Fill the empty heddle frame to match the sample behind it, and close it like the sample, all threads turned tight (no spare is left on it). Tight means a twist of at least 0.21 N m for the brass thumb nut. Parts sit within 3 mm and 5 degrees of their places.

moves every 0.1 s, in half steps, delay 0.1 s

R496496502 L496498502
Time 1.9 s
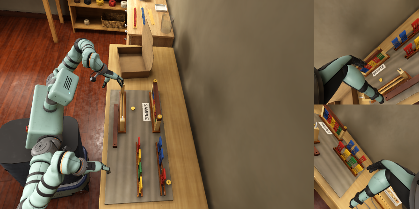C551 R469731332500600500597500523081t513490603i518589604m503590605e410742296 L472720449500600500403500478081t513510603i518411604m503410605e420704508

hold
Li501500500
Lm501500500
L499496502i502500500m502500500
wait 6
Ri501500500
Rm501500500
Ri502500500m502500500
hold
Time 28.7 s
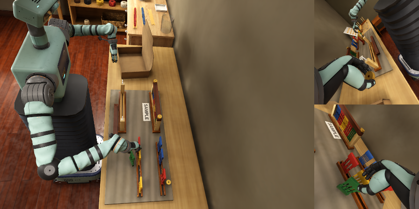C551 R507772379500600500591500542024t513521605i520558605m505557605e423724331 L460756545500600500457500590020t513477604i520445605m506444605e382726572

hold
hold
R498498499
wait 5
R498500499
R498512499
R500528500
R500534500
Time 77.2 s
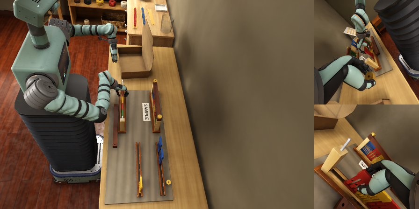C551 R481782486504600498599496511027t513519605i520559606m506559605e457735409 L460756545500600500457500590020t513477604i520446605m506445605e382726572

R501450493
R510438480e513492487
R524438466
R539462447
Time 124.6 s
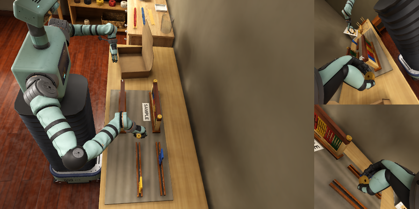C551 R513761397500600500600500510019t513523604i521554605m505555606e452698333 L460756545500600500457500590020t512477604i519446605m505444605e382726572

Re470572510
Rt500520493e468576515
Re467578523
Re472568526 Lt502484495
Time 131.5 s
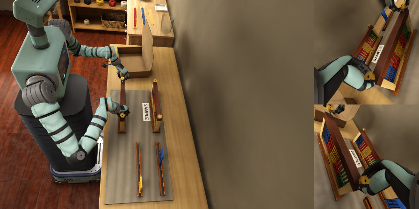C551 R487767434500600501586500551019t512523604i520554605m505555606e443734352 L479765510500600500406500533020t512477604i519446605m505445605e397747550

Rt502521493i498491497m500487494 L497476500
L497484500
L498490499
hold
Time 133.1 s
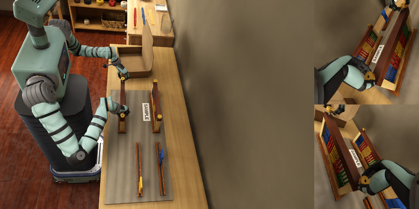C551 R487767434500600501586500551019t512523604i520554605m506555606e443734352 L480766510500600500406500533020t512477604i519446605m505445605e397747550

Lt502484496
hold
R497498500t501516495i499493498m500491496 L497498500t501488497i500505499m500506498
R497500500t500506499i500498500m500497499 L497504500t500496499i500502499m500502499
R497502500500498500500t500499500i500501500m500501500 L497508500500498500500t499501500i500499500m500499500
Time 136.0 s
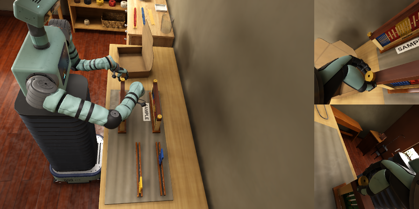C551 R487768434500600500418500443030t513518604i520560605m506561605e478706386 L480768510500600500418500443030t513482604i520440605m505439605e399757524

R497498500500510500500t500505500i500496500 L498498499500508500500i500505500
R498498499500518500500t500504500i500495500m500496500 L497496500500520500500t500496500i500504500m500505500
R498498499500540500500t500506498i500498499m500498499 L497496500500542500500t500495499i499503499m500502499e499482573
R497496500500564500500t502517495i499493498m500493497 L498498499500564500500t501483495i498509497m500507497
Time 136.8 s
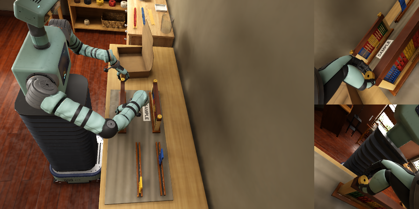C551 R487768434500600499402500519019t512524604i520556605m505556604e475709375 L479768510500600501402500518019t514476604i520446605m505445604e398745553

R496496499501604498500t505524491i498488496m500489496 L497496500499606502500t500479493i498510497m500510497e537426569
R497496498502606501500t505522492i498489497m500491497 L499496502497604500500t499481494m500509497
R498498499502604501500t504519493i498490497m500493497e444520429 L499498502497604500500t499483494i499509497m500508497e557456521
R498498499501604498500t504518494i498491497 L499498502500604500500t499485495i499508498m500507497
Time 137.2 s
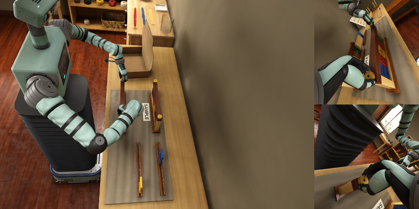C551 R487768434499600499446500584019t512524604i520556605m505555605e466713357 L479768510500600501445499584019t514476604i520445605m505444605e405729569

R496498499501604498500t503516495i498492498m500494498 L499496502500606500500t499487496i499507498m500506498e577478489
R496498499501604498500t502515496e452514460 L499496502499606502500i499506498
R497498500500604500500 L500498500499604502500i499507498m499508497
R496498502500604500500 L500496500500604500500t500486496
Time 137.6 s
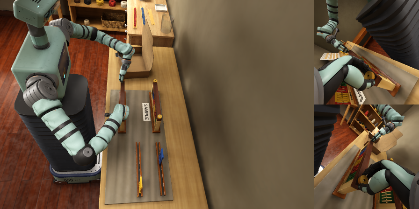C551 R487768433500600500513500599020t513524604i520557605m505555605e455716345 L479768511500600500513500599020t513476604i520445605m506443605e421723568

R496498502500604497500e456574521 L500496500500604500500
R499498502500606497500 L498496499501604498500t500485495i499508498
R499498502500606497500 L498496499503604500500
R499498502500604497500t503515495i499493498m500495498 L498496499503602500500i499507498
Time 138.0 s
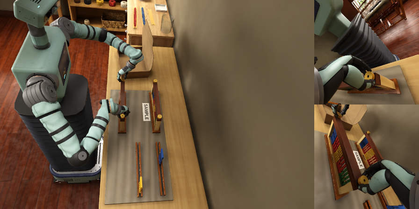C551 R487768434499600500586501552020t512523604i520556605m505555605e446730349 L479768511500600499586500551019t513477604i520446605m504444605e439718560

R500498500500588497500 L498496499501586498500e551468466
R498496499498568499500 L498496499500566500500t500486496i499505499m501506498e539464479
R497496500497538498500t503516495 L498496499502536501500t500488497i499504499m501505498
R497498500497512498500t503518495i499492498m500494498 Lt500490497
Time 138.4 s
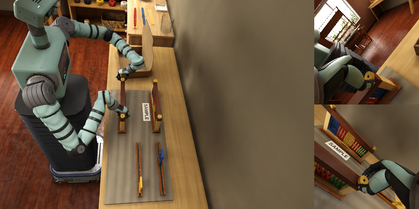C551 R487768434500600501600500495020t513523604i520556605m505555605e438746367 L480768511500600499600500494020t513477604i520446605m505444605e450711554

Rt503518494i499491497 L496496499501502498500i499504499
Lm500505499
hold
Rt502514496i499493498m500495498 L498496499500498500500t500491498i500503499m500504499
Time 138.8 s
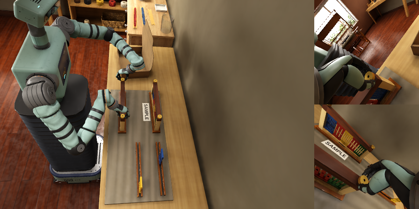C551 R487768434501600500600499493020t513524604i520556605m505555605e436747369 L480768511500600500600500492020t513478604i520446605m505444605e451710553

Rt501505499i500498499m500498499 Lt500497499i500501499m500501499
R500496500500494500500t500499500i500501500m500501500 L498498499500494500500t500501500i500499500m500499500
R498496499500482500500t500499500i500501500m500501500 L497498500500482500500t500501500i500499500m500499500
R497498500500466500500t500498500i500502500m500502500 L497496500500466500500t500502500i500498500m500498500
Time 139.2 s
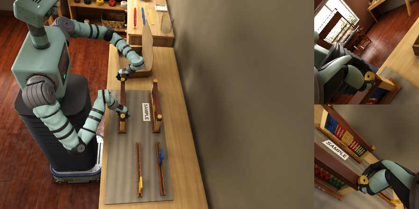C551 R487768434500600500600500497023t513522604i520557605m505556605e437747369 L480768511500600500600500497023t513479604i520445605m505443605e451710553

R497498500500438500500m500502500 L498496499500438500500t500502500i500498500m500498500
R497498500502414501500 L496498499500414500500i500498500
R498496499500402503500 L497498500500404500500
R497496498502400501500i500499500 L497496500498402499500
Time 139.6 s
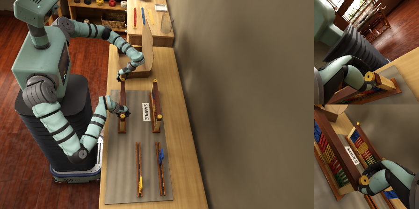C551 R487768434500600500588500547026t513520604i520559605m504558605e444735354 L479768511500600500588500548027t512481604i520443605m505441605e445712559

R497496498502402501500 L497498500498402499500i500498500
R498496499502402501500t500499500 L497498500500402500500
R498496499502400501500e547438498 L497498500500402500500
R500494500502400501500 L497498500498400499500
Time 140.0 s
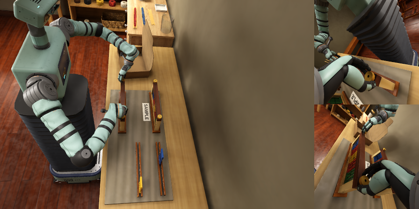C551 R487768434500600499531501595026t513520604i520558605m504559605e453717344 L479768511499600501531499595028t512481604i520441605m505441605e431715568

R500494500502402501500 L496498499500402497500e427506532
R498496499500402503500 L497496498500402497500
R497496500500400503500 L497496498498402499500e443508514
R499496502502400501500 L497498498498402499500
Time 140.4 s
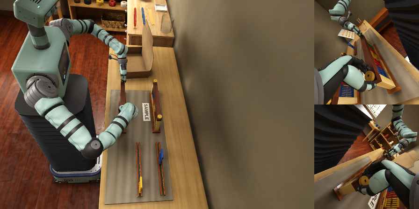C551 R487768433500600499457500590026t513520604i520558605m504559605e463711350 L479768511500600501457499590028t512481604i520441605m505441605e415715575

R500498500500402500500i500501500 L497498498500402500500e457546484
R498498499500402500500 L498498496501402498500
R498496499500400500500m501501500 L498496499501402498500
R498498499498400499500 L498496499501400498500
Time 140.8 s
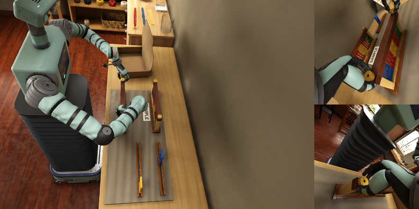C551 R487768434499600501407499536027t513519604i520559605m505559605e472709366 L479768510499600500407499536028t512481604i520441605m505441605e406724572

R499498502497400498500 L500496497502400497500e494598407
R500498500498404499500 L500496497502402497500
R498498499498416499500 L497496498503416500500
R497498498498434499500 L497494498503434500500
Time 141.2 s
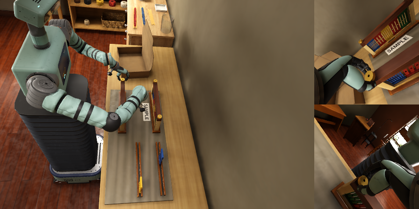C551 R487768434499600501407499464028t513519604i520559605m505560605e478706381 L480768511500600499407499464028t512481604i520441605m505441605e404744553

R498498499498464499500 L497496498503462500500
R498496499498488499500
hold
L498498499
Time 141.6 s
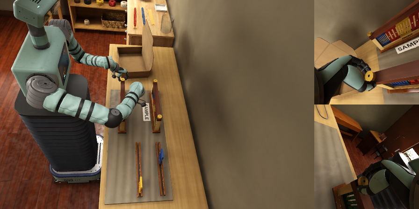C551 R487768433499600500418499443028t513519604i520559605m505560605e479704386 L480768510500600500418500443028t512481604i520441605m505441605e404752538

hold
R498498499
hold
L500496497
hold
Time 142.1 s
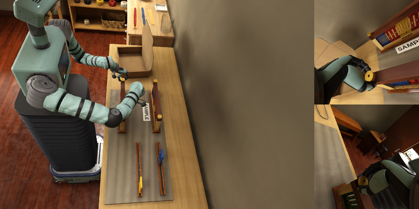C551 R487768434500600499418499443028t513519604i520559605m505560605e479704386 L480768510500600500418500443028t512481604i520441605m505441605e404752538

L498498499
hold
hold
R497498500500502500500t500505500i500496500m500496500 Lt500495500i500505500m500505500
R498498499500504500500 L498496499500502500500
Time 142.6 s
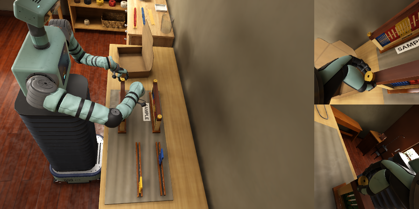C551 R488768434500600499418499443028t513519604i520559605m505560605e479704386 L480768510500600500418500443028t512481604i520441605m505441605e405752538

R498498499500508500500t500502500m500496500 L498496499500510500500i500505500
R497498498500518500500t500505499i499499500m500499500 L498498499500520500500t501495499i499502500m500502499e505482539
R497498498501542498500t502515496i499495499m500495498 L498498499500540500500t502483495i498506498m500507497
R498498499501564498500t503525491i498491497m499491496 L497498500500564500500t502474490i498511496m499512494
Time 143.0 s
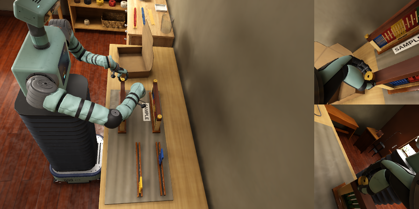C551 R487768434500600500411499453023t512521605i520556605m505556605e479704385 L480768510500600500411500454022t513478604i520445605m505444605e405750542

R497496498500584500500t504527489i498489496m499489495 L497498500500584500500t501476491i499510496m499511495
R495496496500598500500t504526490i498488496m499488495 L497496500500598500500t500477492i499511497m499512496
R494496498500604500500t505524491m500489496e468526424 L497496500499604502500t500478492m500511496
R496496499502606501500t505523492 L497496500497606500500i498509497
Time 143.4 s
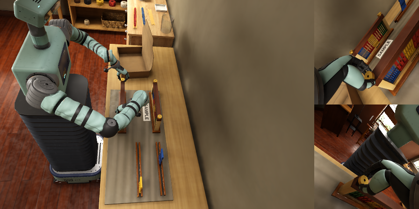C551 R487768434500600499402500518019t511524604i519556605m505555604e476707374 L480768510499600501402499518019t514477604i520446605m504445605e405734565

R497496498502606501500t504522492i499489497m500491497 L497496500497606500500t499481494i499508498m500509497
R497496498500606500500t503521493i499490497m500492497 L499496502498604499500t499483495i499507498m500508497
R498498499501604498500t503519494i499491498m500493497 L500496503498604499500t499484495i499506498e551456506
R498498499501606498500t503517495i499492498 L502498501500604500500t499486496i499506498m500507497
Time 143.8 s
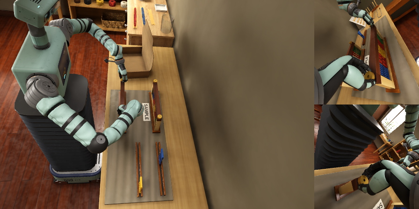C551 R487768434500600499437501578019t512523604i520556605m505555605e467711357 L479768510500600501437499578019t514477604i520446605m505445605e412714577

R496498499500606500500t503516495m500494498 L500498500499604502500t498488496i499506498
R496498499503606500500i499492498 L500496500499606502500t498487496
R494498501501604498500t503515496e456532476 L500496500499606502500
R496498502501604498500 L500496500500606500500t499485496i499507498m500509497
